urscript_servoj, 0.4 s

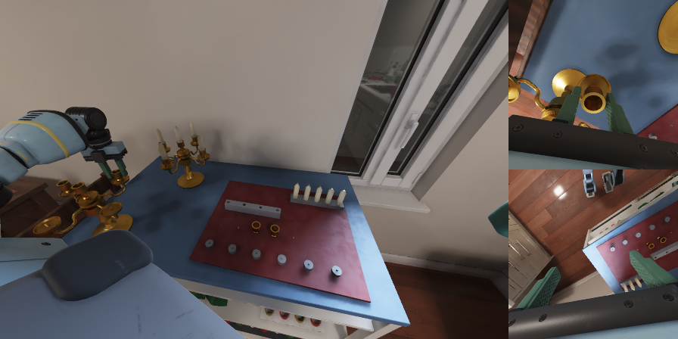R joints 139 34 -67 109 127 -115 89, 335 -147 480, 0 0 -100, 0 100 0, 110. L joints 56 88 -30 63 86 -95 -165, 343 742 195, -3 -1 -100, 66 -75 -1, 38. Torso joints 448. Base. Head 30 36. Camera 165 44 586, 70 40 -59, 50 -87 0
servoj([2.4302, 0.5951, -1.1674, 1.9000, 2.2247, -2.0140, 1.5448]) # right
rq_move(0) # right
servoj([0.9833, 1.5383, -0.5265, 1.1068, 1.5063, -1.6628, -2.8747]) # left
rq_move(166) # left
set_torso([0.448])
set_base([0.000, 0.000, 0.0000])
set_head([0.5251, 0.6352])

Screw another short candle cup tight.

servoj([0.9824, 1.5355, -0.5220, 1.1069, 1.4993, -1.6671, -2.7169]) # left
rq_move(158) # left
